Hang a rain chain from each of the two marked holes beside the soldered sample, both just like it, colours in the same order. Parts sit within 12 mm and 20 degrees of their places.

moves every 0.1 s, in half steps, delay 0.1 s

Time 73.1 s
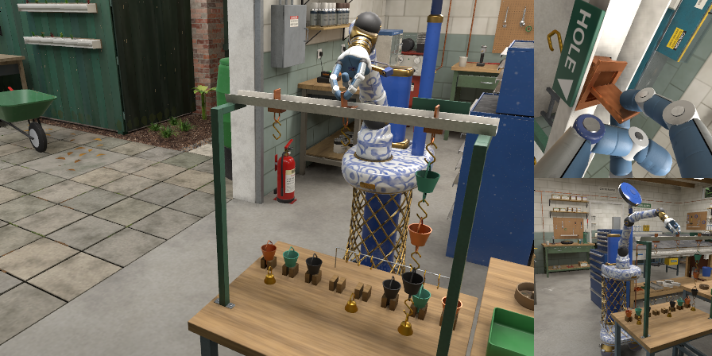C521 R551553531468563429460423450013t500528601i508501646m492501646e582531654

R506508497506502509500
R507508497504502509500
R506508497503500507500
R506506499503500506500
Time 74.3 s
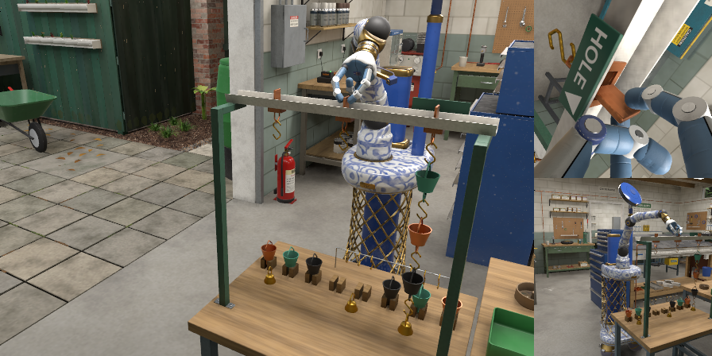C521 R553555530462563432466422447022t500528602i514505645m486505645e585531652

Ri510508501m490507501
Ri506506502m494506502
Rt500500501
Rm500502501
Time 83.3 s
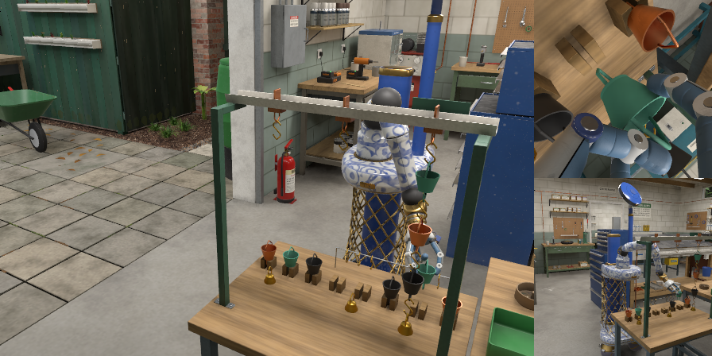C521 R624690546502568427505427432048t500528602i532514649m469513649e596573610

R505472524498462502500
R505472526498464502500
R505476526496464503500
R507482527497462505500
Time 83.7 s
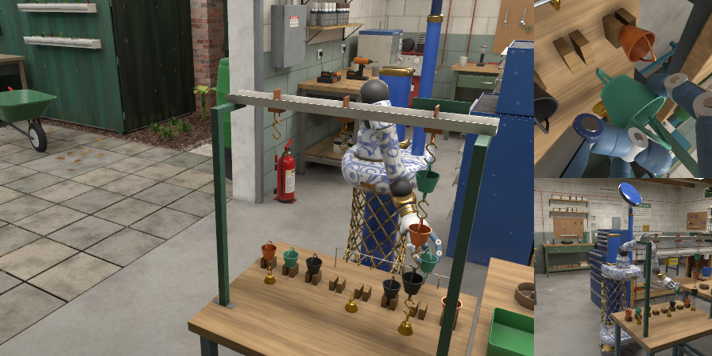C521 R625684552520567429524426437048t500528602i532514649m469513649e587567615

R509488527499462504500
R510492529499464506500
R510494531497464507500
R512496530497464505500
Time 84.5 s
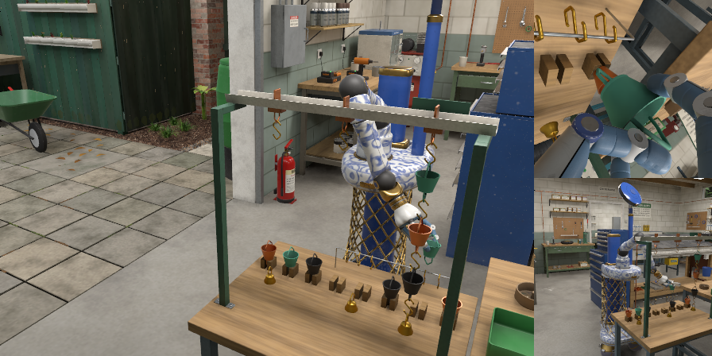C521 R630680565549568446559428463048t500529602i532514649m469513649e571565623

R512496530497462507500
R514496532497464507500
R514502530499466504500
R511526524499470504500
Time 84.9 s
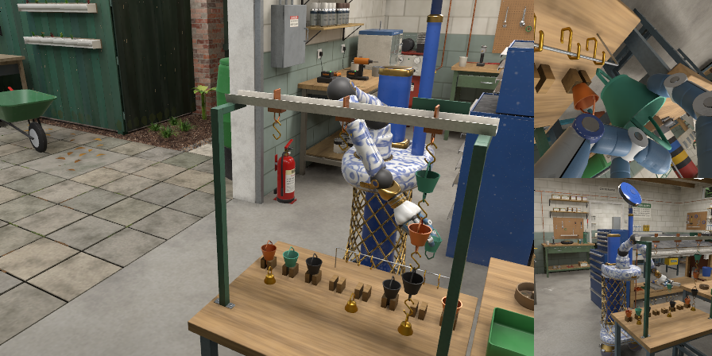C521 R634680572558571459571432482048t500528603i532514649m469513649e562569627

R505548515499476504500
R506556509500486502500
R501548504
R500528502
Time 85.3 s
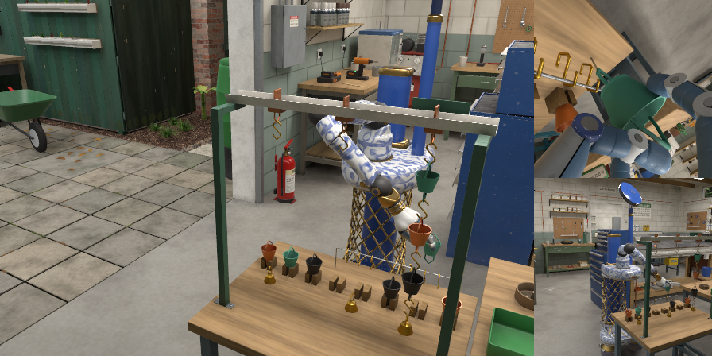C521 R635688576562572470575434495048t500529602i532514649m469513649e547590632

R500510500
hold
hold
R494506489498498502500
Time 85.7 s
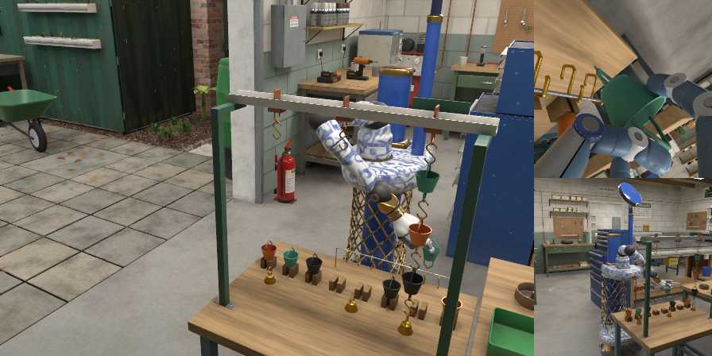C521 R635692576562572470575434496048t500528602i532514649m469513649e548592631

R487512476496496503500
R484512472
R487506476500498500500
R490502480
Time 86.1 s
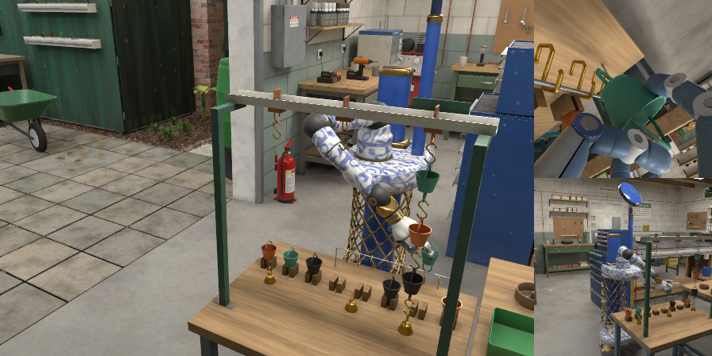C521 R633694572562572470576434498048t500528602i532514649m469513649e544601634

R489496484
R494486491
R497478496
R500472498
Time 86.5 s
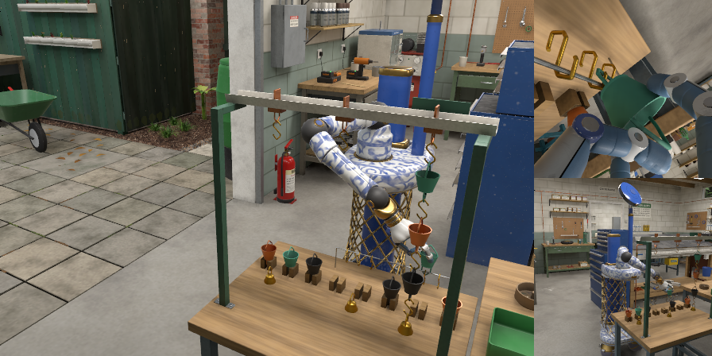C521 R631693569562573471576435498048t500528602i532514649m469513649e543605636

R497470496
R494472491
R491474483
R490470480
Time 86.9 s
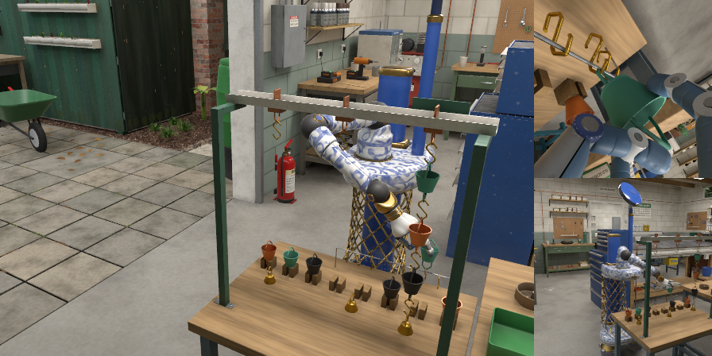C521 R631687568562573470576435498048t500528603i532514649m469513649e542602637

R488464480
R486444482500504500500e491480514
R482424483498510498500e488464521
R471430489497520494500e489442527
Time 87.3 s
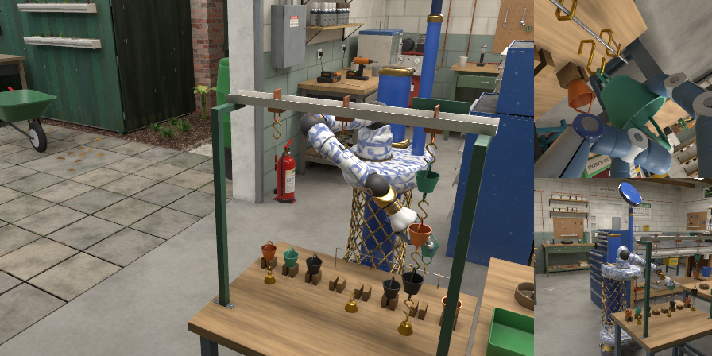C521 R628679563562573470576435497048t500528602i532514649m469513649e541600639

R462446493497530493500e494424530
R456458494497536493500e505408526
R456462494497538494500e529384513
R458466496497538494500e564360496
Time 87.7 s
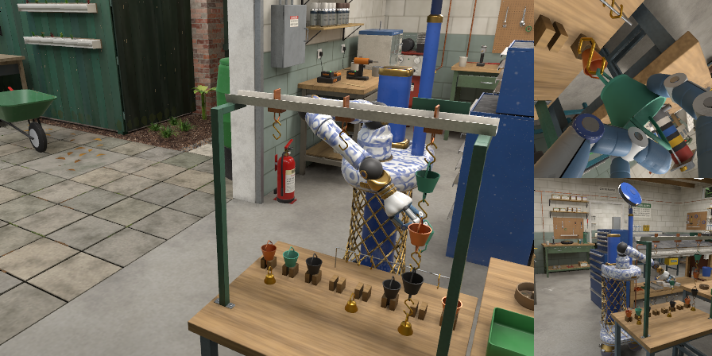C521 R620666561557569456571431484048t500528603i532514649m469513649e540584645

R461464497497536493500e591356486
R458460494495536493500e592382490
R458458494495538493500e577412499
R456460492495538495500e562434506
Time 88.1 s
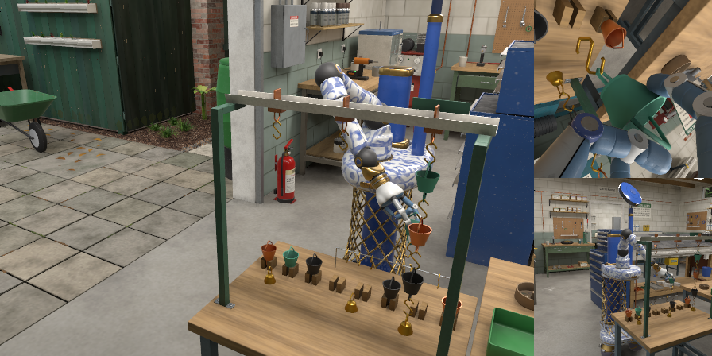C521 R611658560546565440560427467048t500529602i532514649m470513649e556555643

R458462492497538494500e555448510
R458458492497538494500
R456454494495538495500
R452446493495538495500
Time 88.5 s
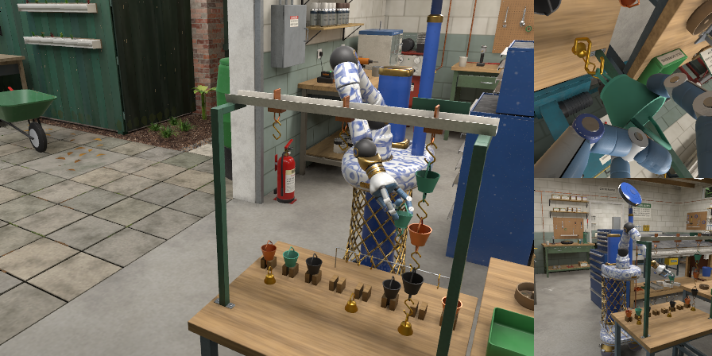C521 R601650558530562427546424454048t500528602i532514649m469513649e568543646

R451438491497538494500
R449430492497538494500
R445420490497538496500
R443414489498536498500
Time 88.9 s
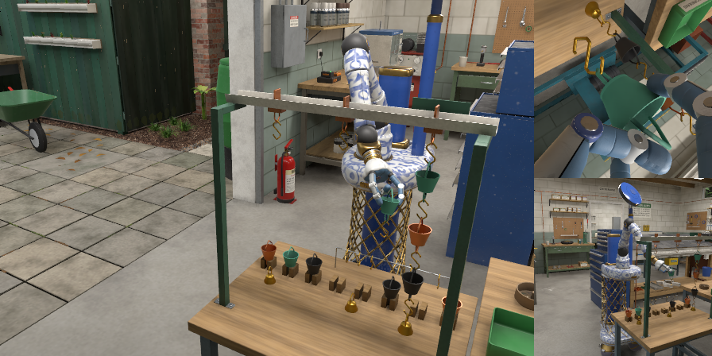C521 R590636556511558420528421446048t500528602i532514649m469513649e578533653

R442408487498534500500
R444404486498532500500
R445406488498530500500
R445406488498530500500
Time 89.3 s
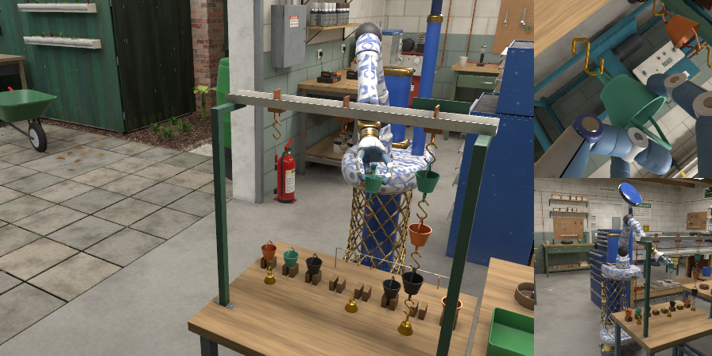C521 R577617553490557419513420442048t500528602i532514649m469513649e591525662

R447410490498528500500
R460428492498522500500
R470448494498516502500
R483470497
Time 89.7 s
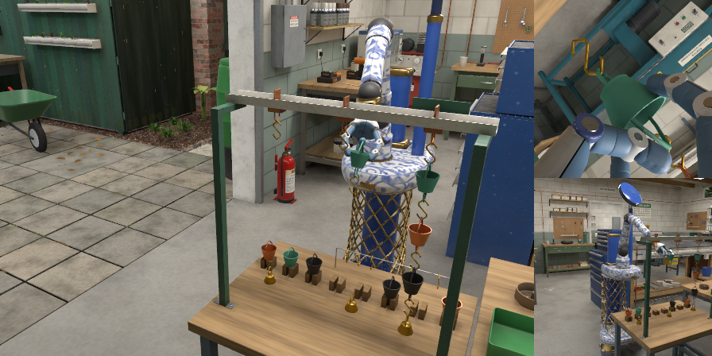C521 R566599551475557421500419442048t500528602i532514649m469513649e602522667

R494490499
R494502501500502500500
hold
hold
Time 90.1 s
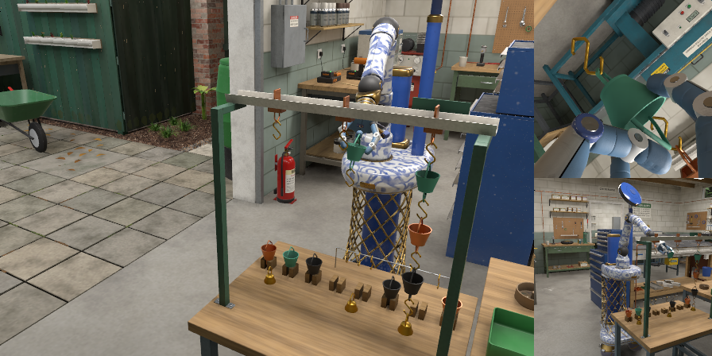C521 R564595550472556422499419442048t500529602i532514649m469513649e606522667

hold
hold
hold
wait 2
R473498489508502500500
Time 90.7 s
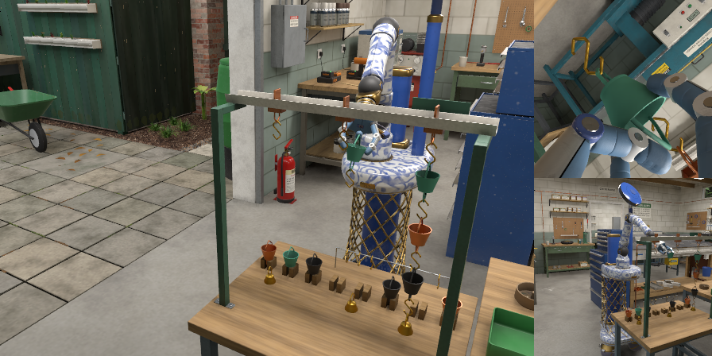C521 R564595550472556422499419442048t500528602i532514649m469513649e606522666

R446496476516504501500
R434494464520504500500
R433494458522502500500
R446494455518502499500
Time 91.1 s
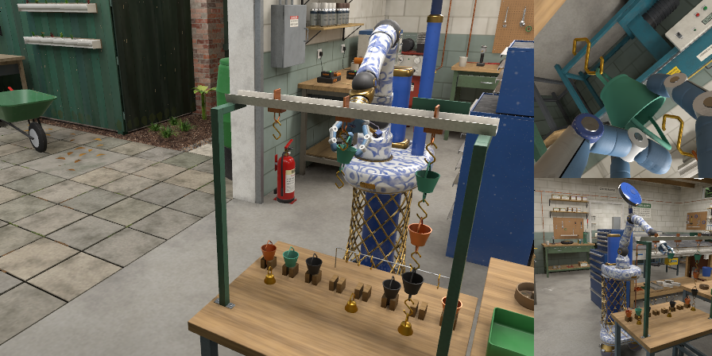C521 R555595546470564429497425434048t500528603i532514649m470513649e605524659

R465496458512500498500
R488494470
R504492481
R512496488498500498500
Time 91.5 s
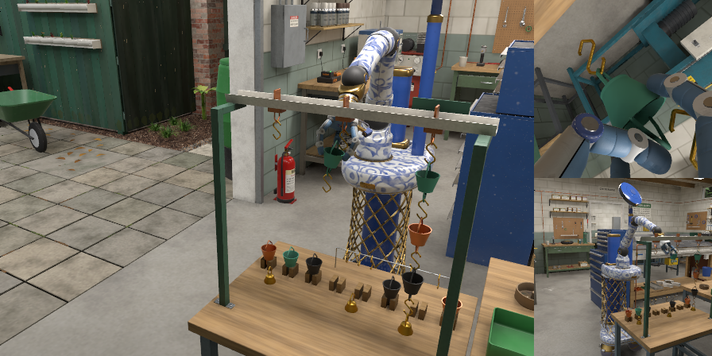C521 R547594537471571436496432427048t500529602i532514649m470513649e601530647

R513502491497500494500
R513508491492500489500
R515516493489498486500
R513522493489498484500
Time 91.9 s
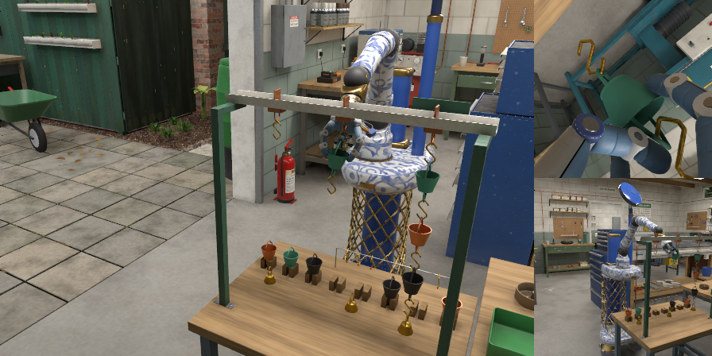C521 R550594535474570434493430429048t500528603i532514649m470513649e601530647

R511522494491498483500
R506514497494498489500
hold
R500498502500500498500
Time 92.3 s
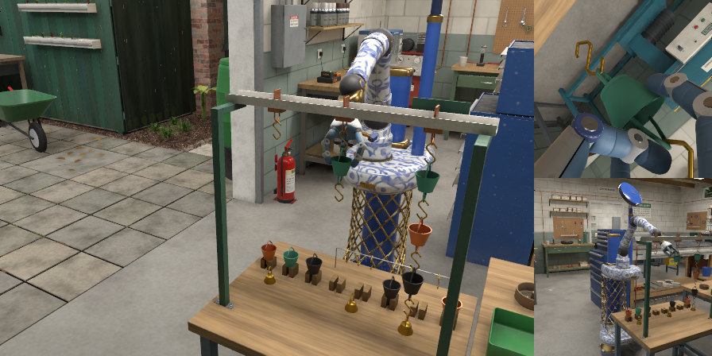C521 R552599533482568429487427433048t500529602i532514649m470513649e596530648

hold
hold
hold
hold
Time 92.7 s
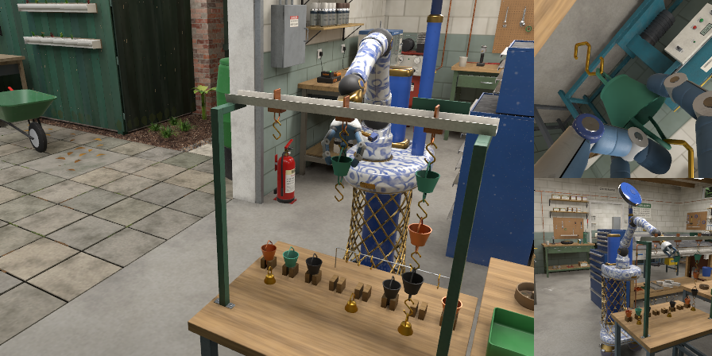C521 R552598533483568429486427433048t500528602i532514649m470513649e596530648

hold
R502498500
hold
hold
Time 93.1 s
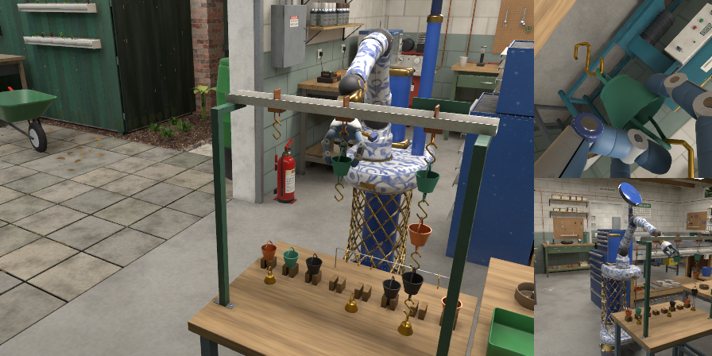C521 R552598533483568429486427433048t500528602i532514649m470513649e596530648

hold
Ri509505500m491505500
Ri517510500m483510500
Ri518510500m482510500
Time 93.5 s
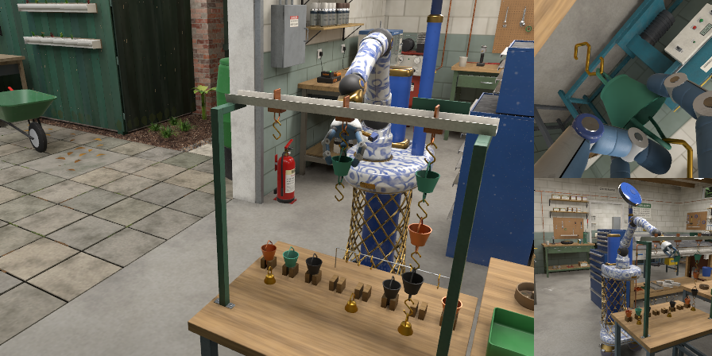C521 R553598533483568429486427433050t500528602i533514649m468514649e596530648

Ri511508499m488508499
Ri500503498m499503498
Ri495500498m504501498
Rm505500499
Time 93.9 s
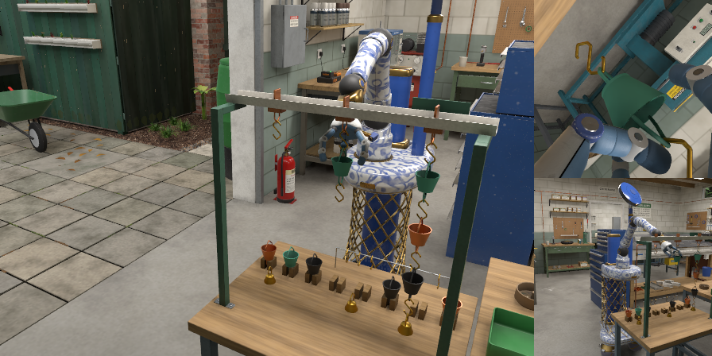C521 R553598533483568429486427433074t500528603i548525648m453524648e596530648

Ri497500500
Ri498500500
hold
hold
R505500527
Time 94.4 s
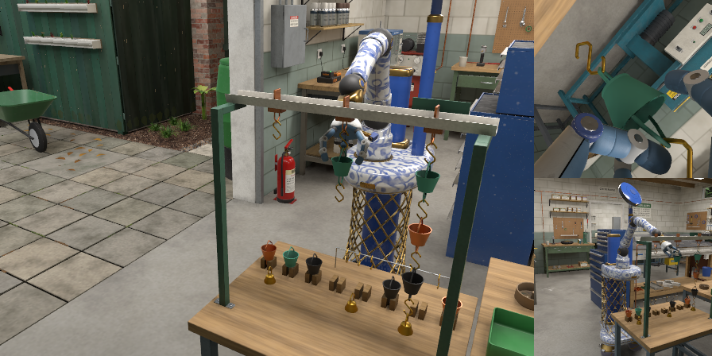C521 R553598533483568429486427433068t500529602i542524647m457524647e596530648

R515502558
R528508582
R541522584
R553550551502502500500
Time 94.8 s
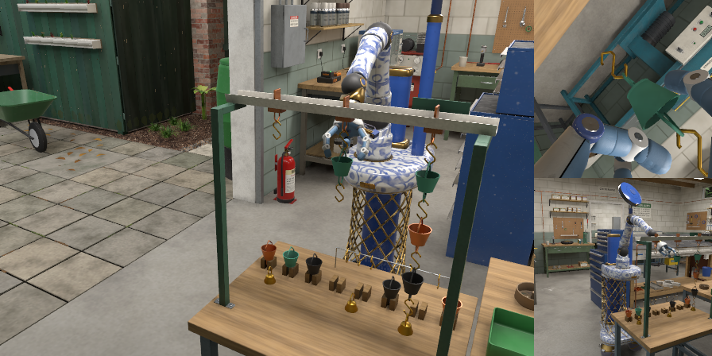C521 R557600546482568428486426434068t500528602i542524647m457524647e598526657

R561574509
R562586476502504500500
R559586460
R559586456500502498500
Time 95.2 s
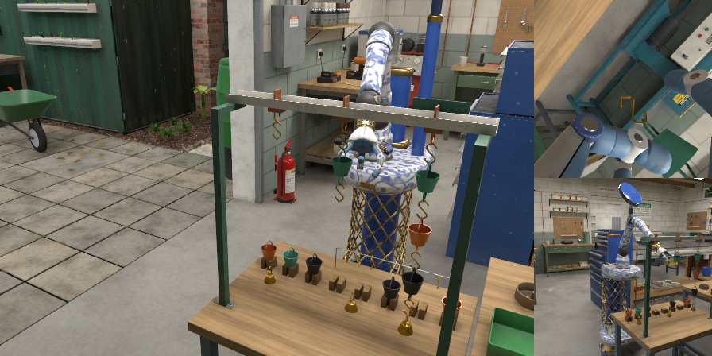C521 R570615547481568429485427433068t500528602i542524647m457524647e600525657

R556586454500502498500
R556584454500504500500e508544425
R560584454e512548424
R558584454500502500500e516554426
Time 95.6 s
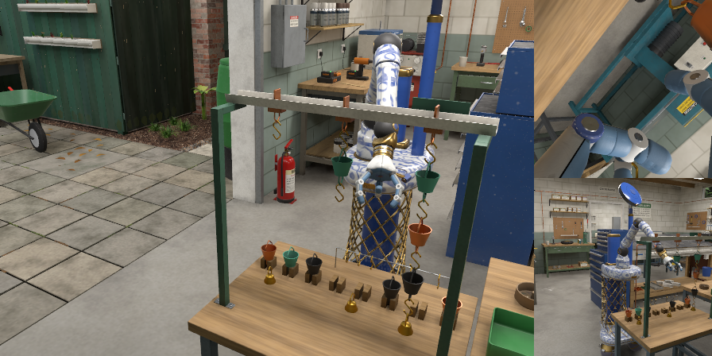C521 R582634537479569430483427434068t500529602i542524647m457524647e602533641

R556584454498502498500e521560429
R559584458e526564434
R564582461e527564440
R570580472500498500500e524562446
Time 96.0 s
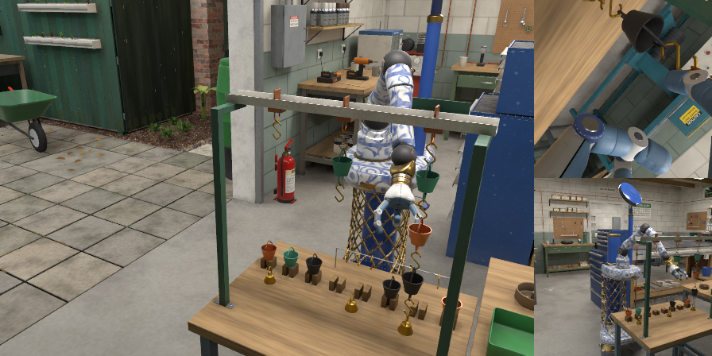C521 R595653528479568430482427434068t500528603i542524647m457524647e607546626

R574578483500494500500
R580572501500490498500
R587566516500486498500
R588556532500482500500
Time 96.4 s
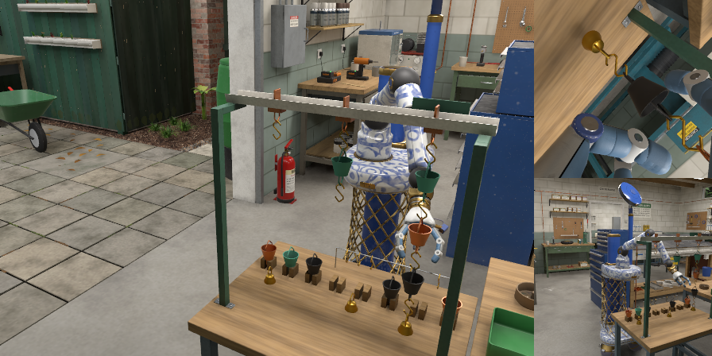C521 R612669526483569429485427433068t500529602i542524647m457524647e612558616

R588548542500480500500
R589546550502478498500
R583550549502478498500
R568564538502480498500
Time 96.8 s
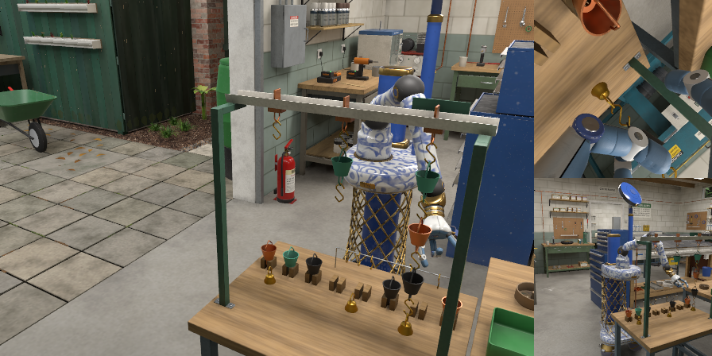C521 R631680535494569428495428431068t500528602i542524647m457524647e615564613

R551576523502484498500
R528572507
R510556498500498500500
R500530498
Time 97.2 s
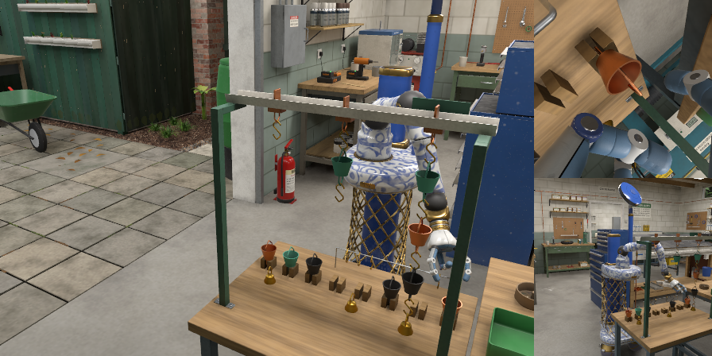C521 R640695539501570428500428430068t500528602i542524647m457524647e617576608

hold
R498500500
hold
R500502498
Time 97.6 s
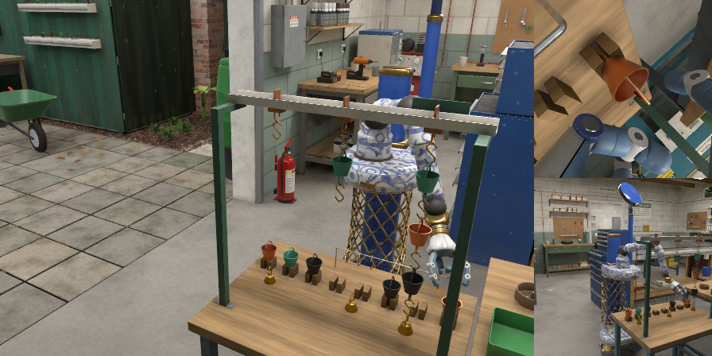C521 R640698539501570428501428430068t500528602i542524647m457524647e618579606

R499516486
R501534473
R502542467
R500542467
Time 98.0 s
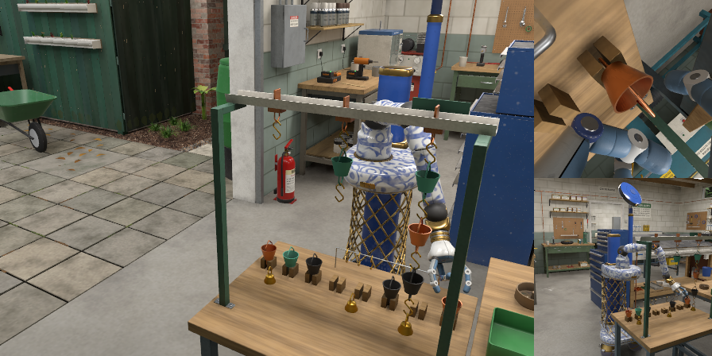C521 R640703535500570428501428430068t500528602i542524647m457524647e618584605

R499534474
R501526484
R500514492
hold
